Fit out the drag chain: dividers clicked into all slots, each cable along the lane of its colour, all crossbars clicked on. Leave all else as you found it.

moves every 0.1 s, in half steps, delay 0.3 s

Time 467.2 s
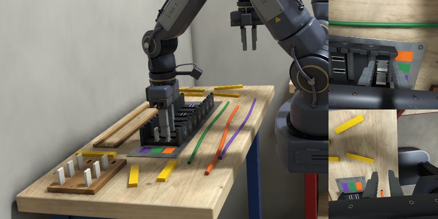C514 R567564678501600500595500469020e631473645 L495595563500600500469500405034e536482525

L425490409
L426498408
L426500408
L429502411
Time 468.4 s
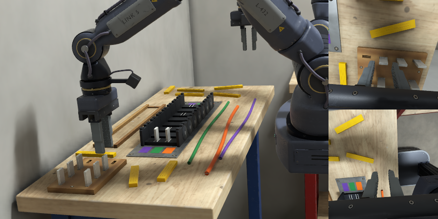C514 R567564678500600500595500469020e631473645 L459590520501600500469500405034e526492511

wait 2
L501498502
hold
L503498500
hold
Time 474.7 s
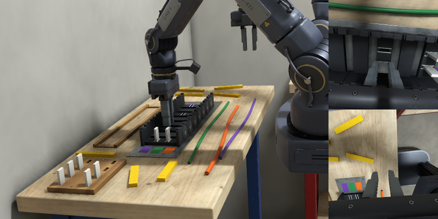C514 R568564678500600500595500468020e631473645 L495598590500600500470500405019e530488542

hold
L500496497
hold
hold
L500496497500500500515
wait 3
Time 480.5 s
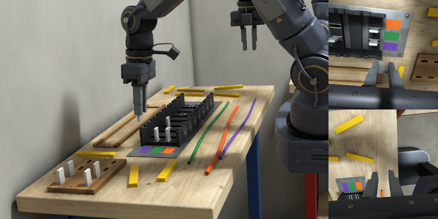C514 R568564678501600500595500469020e631473645 L480581564491600499470496405019e536482522

L573526575
L548542546501500502500
L518550514
L503532500
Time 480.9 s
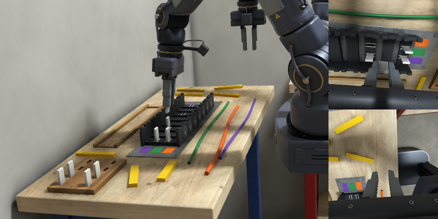C514 R568564678500600500595500469020e631473645 L498583583487599499470495405019e542478530

L500510497
hold
hold
L503510498
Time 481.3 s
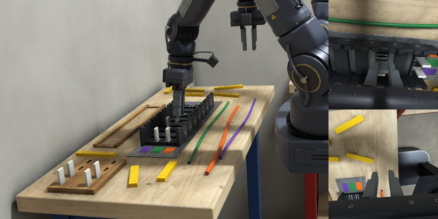C514 R567564678500600500595500469020e631473645 L502591587487599499470495405019e540480538

L505522496
L503524498
L503516500
L506510501
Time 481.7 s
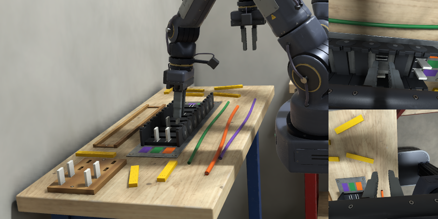C514 R568564678500600500595500469020e631473645 L503593587487599499470495405019e540480538

L508506501499502498500
L503506500500500487500
L499510498503500475500
L499520496501500479500
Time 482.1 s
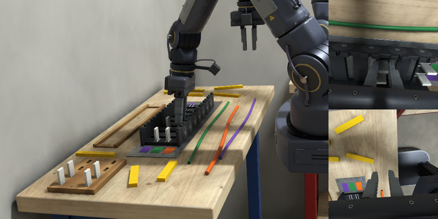C514 R568564678500600500595500469020e631473645 L503596587487599499470495405019e538482541

L500524497501500492500
L502522496
L502520496
L502508496
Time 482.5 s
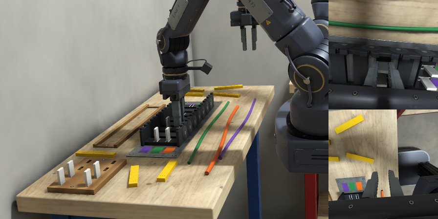C514 R567564678500600500595500469020e631473645 L502598587500600500469500405019e533485539

L502498496
L502496496
hold
hold
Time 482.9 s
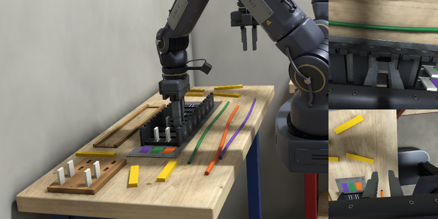C514 R568564678501600500595500469020e631473645 L502598587500600500470500405019e532485539

L502494496
L502494496500500500515
hold
hold
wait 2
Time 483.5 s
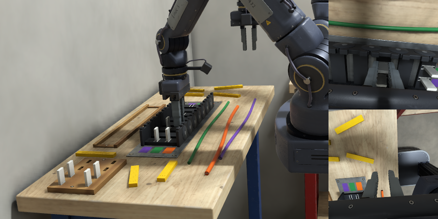C514 R568564678500600500595500469020e631473645 L502598587500600500470501405019e532485538

hold
L502496499
L500470497
L495444491
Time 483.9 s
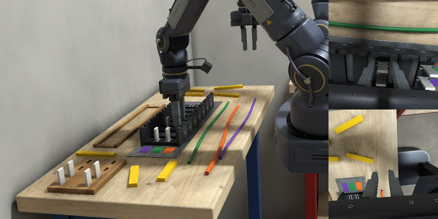C514 R568564678500600500595500469020e631473645 L503597587500600500470500405034e533485538

L475446454
L450458415
L437478395
L432492388
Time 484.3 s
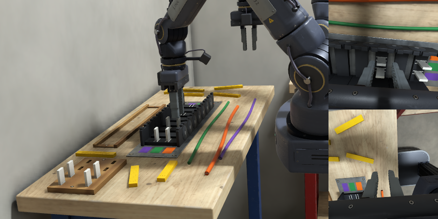C514 R568564678500600500595500469020e631473645 L501589585500600500469500405034e535483535

L433500390
L433500390
L435498389
L435498389
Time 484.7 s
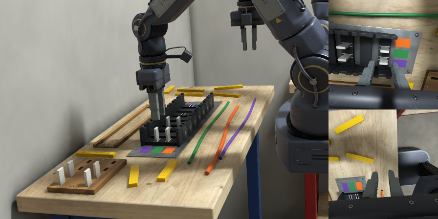C514 R568564678500600500595500469020e631473645 L487586563501600500470501405034e536482522

L433500390
L434500392
L433502390
L438506396
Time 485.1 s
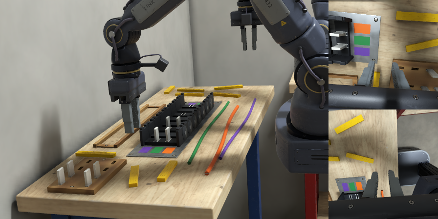C514 R568564678500600500595500469020e631473645 L472585538501600500470501405034e534484513

L450516415
L465522441
L485516474
hold
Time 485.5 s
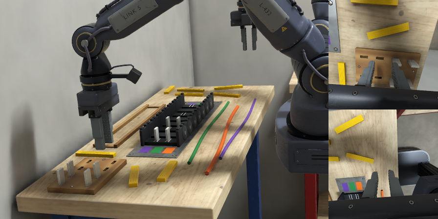C514 R568564678500600500595500469020e631473645 L458587515501600500470501405034e528491507

L501498502
hold
L503502500
L503520500
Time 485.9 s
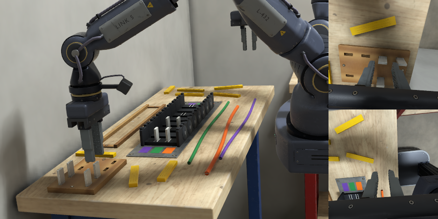C514 R568564678500600500595500469020e631473645 L455590510500600500470500405034e524495505

L503536500
L503538500
L503528500500500500466
L503514500
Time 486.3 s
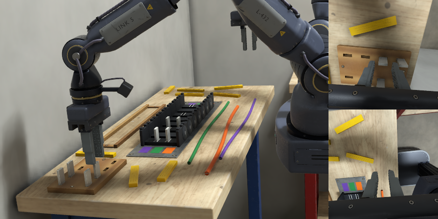C514 R568564678500600500595500469020e631473645 L455593510500600500470500405034e523496505

hold
hold
hold
hold
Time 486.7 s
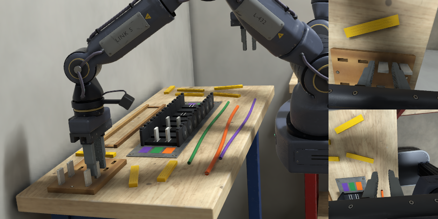C514 R567564678500600500595500469020e631473645 L455598510501600500470500405034e521498505

L502494499
L502468499
L504440505
L512422526500500503500
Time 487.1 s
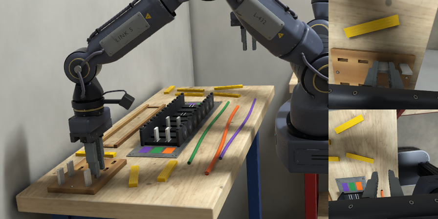C514 R567564678500600500595500469020e631473645 L455598510501600500470500405019e521498505

L525426552
L538450579
L547478600500500503500
L551494609e522478526
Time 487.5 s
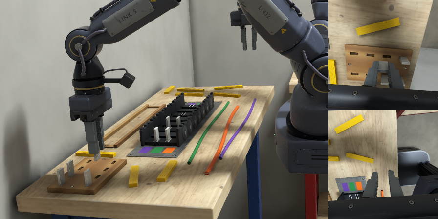C514 R568564678500600500595500469020e631473645 L457585514499600500470500405019e526493506

L550498608500500503500
L550500608
L551500609501500504500
L553500611501500504500
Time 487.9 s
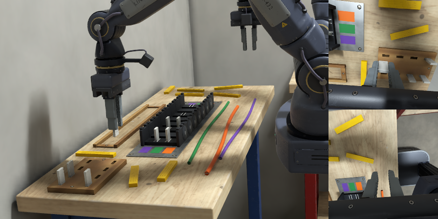C514 R568564678501600500595500468020e631473645 L466581535497600499470499405019e533486511

L550498608501500504500
L551498609501500504500
L550498608501500504500
L550500608501502504500
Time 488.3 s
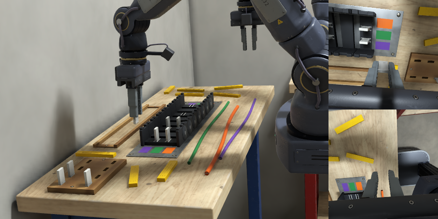C514 R568564678500600500595500469020e631474645 L477581560494600499470497405019e535483519

L549500606500502503500
L550498608500500503500
L550498608501500504500
L550498608501500504500
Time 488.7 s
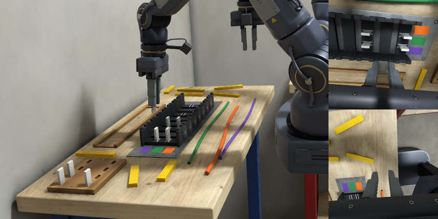C514 R568564678500600500595500469020e631474645 L488581584491600499469496405019e536482531

L550502605
L549514603500500503500
L546526596
L528540559501500502500
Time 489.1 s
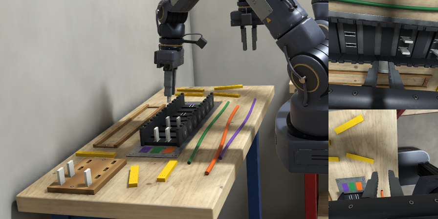C514 R568564678500600500595500469020e631474645 L499581608488599498470495405019e538484547

L510548520
L502532499
L500510497
L502500499501500502500
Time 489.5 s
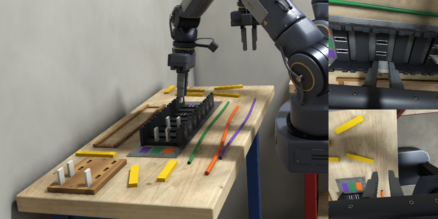C514 R568564678500600500595500469020e631474645 L506588625487599498470494405019e539489563

hold
hold
L501510494e490506500
L504522495
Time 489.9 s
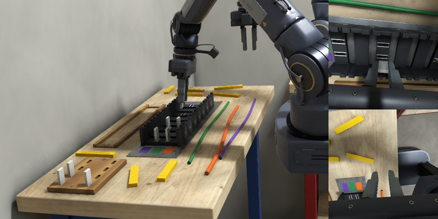C514 R568564678500600500595500469020e631474645 L506591625487599499470495405019e539491564

L502524496
L502516499
L504510499
L508506501500500497500
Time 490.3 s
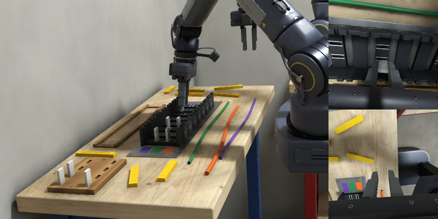C514 R568564678500600500595500469020e631473645 L507594625487599499470495405019e538492565

L504508499501500484500
L499510498502500473500
L498522497504500479500
L499530496
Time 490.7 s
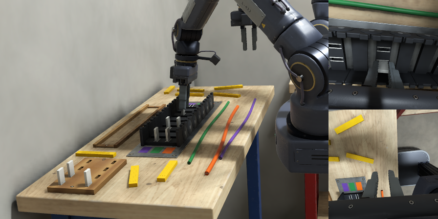C514 R568564678500600500595500469020e631473645 L507596625488599498470495405019e537493566

L501522494
L501520494
L501508494
L501498494
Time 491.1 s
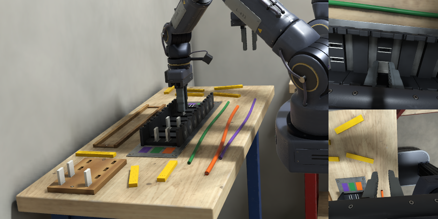C514 R568564678500600500595500469020e631473645 L507598625500600500470500405019e531497564

L501496494
L501494494
hold
hold
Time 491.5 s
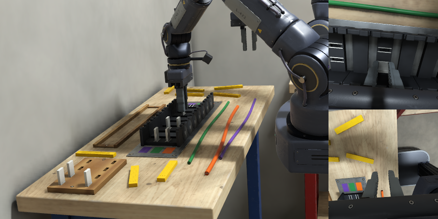C514 R568564678501600500595500468020e631473645 L507598625501600500470500405019e531497564

L501494494498500501515
hold
hold
hold
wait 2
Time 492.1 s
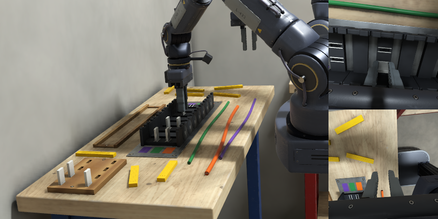C514 R568564678500600500595500469020e631473645 L507598625501600500470500405019e531497564

L502496499
L500472497
L495446491
L476444455
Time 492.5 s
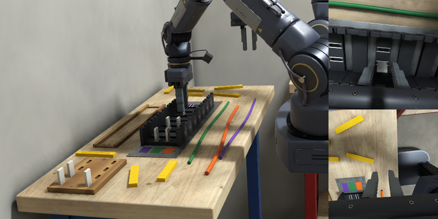C514 R568564678500600500595500469020e631473645 L506597625500600500470500405034e531496564

L453458420
L438476396
L437492392
L436498390
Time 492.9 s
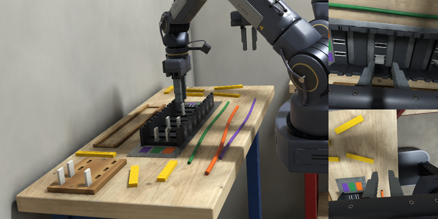C514 R568564678500600500595500469020e631473645 L504589621500600500470500405034e532492558

L437498392
L437498392
L437498392
L436500390
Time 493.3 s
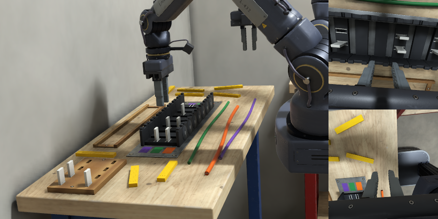C514 R568564678500600500595500469020e631473645 L490586598500600500470500405034e530488543

L436500390
L438498394
L437498392e484516449
L437498392
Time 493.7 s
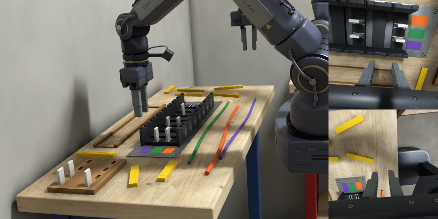C514 R568564678500600500595500469020e631473645 L476586575500600500470500405034e527488530

L437500392
L436500390
L436500393
L437502395
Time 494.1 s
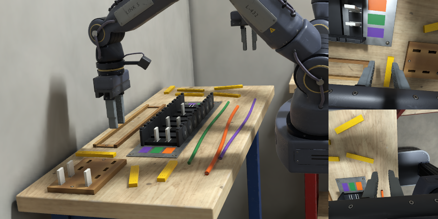C514 R568564678500600500595500469020e631473645 L462585551500600500470500405034e524492519

L440506400
L453514420
L470522445
L485516471
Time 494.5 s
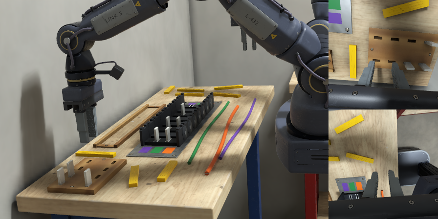C514 R568564678500600500595500469020e631473645 L448586528500600500470500405034e519499511

hold
hold
hold
hold
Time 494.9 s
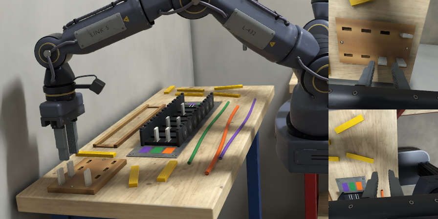C514 R567564678500600500595500469020e631473645 L440590514500600500470500405034e514506508

hold
L501498502
hold
L502498503
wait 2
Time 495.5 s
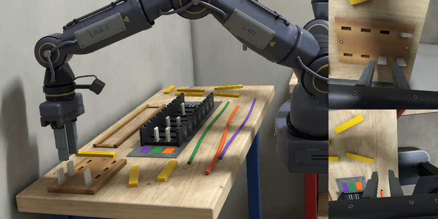C514 R567564678500600500595500469020e631473645 L440590515500600500470500405034e514506508

L502498499
L502510499
L502530499
L500538500
L503532500
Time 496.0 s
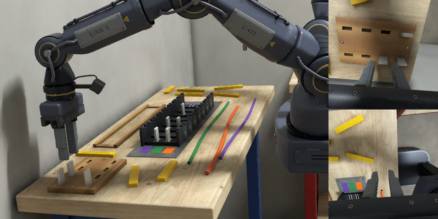C514 R567564678500600500595500469020e631473645 L440590515500600500470500405034e514506508

L503520500501500502466
L503508500
hold
hold
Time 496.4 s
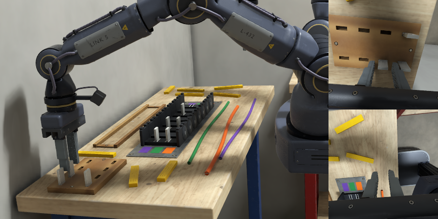C514 R567564678500600500595500469020e631473645 L440597515500600500470500405034e512509508

L502498499
hold
hold
hold
hold
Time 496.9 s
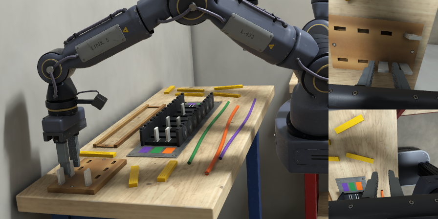C514 R568564678500600500595500469020e631473645 L440598515500600500470500405034e512509508

hold
L503482500
L503452500
L511428514
